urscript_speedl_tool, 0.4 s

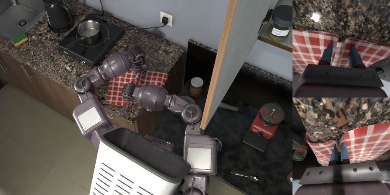R -140 1453 913, 5 94 34, -99 0 14, 4. L -103 1451 1090, 0 100 1, 99 0 -16, 46. Camera 2383, -4 85 53, 100 5 0

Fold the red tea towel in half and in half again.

speedl(in_tool([0.000, 0.000, 0.000, 0.00, 0.00, 0.00]), a=5) # right
rq_move(246) # right
speedl(in_tool([-0.001, 0.001, 0.020, 0.00, -0.01, 0.00]), a=5) # left
rq_move(152) # left
